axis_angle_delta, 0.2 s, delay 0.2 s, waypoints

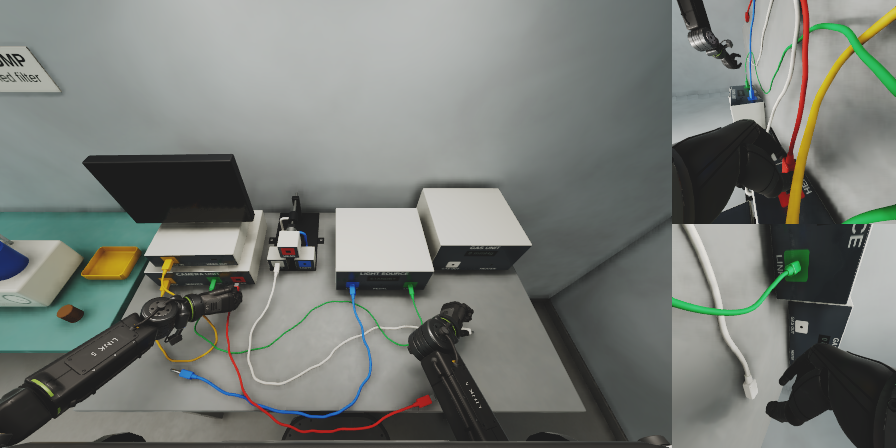R 363 -335 904, -12 -76 -64, 99 -15 -1, 14, tips 13 21 105, 13 58 106, 5 36 62, -8 34 56, -18 33 50. L 454 294 894, 75 1 -67, 4 100 6, 5, tips 14 -27 104, 13 -53 105, 5 -38 53, -9 -36 47, -18 -35 43. Base. Head 0 50. Camera 130 1 1589, 64 0 -76, 0 -100 0

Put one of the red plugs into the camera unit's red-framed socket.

right position: 0.0 0.0 0.0; rotation: 0.10 0.06 0.99 0.5; gripper: 1.4; thumb: 0.0 0.0 0.0; index: 0.0 0.1 0.0; middle: 0.0 0.0 0.0; ring: 0.0 0.1 -0.1; little: 0.0 0.0 0.0
left position: 1.4 0.1 0.0; rotation: 0.84 0.49 -0.22 0.8; gripper: 0.0; thumb: -0.2 -0.9 -0.3; index: 0.2 1.0 -0.3; middle: 0.0 0.0 0.1; ring: 0.0 0.0 0.0; little: 0.0 0.0 0.0
base: 0.0 0.0 0.0
